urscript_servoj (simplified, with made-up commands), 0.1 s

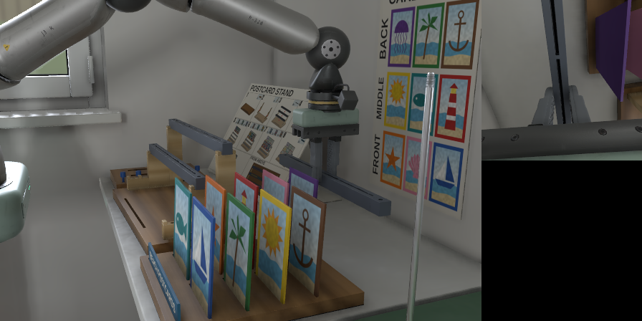R joints 22 53 1 61 0 65 71, 665 -250 135, 1 0 -100, -100 4 -1, 19. Torso joints 461. Base. Camera 226 -974 348, 35 91 -22, 93 -35 0
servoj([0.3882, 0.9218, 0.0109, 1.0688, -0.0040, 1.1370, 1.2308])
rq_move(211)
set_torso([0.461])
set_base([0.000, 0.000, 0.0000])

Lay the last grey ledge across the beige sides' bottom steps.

servoj([0.3936, 0.7863, 0.0391, 1.2040, -0.0152, 1.1292, 1.2421])
rq_move(255)
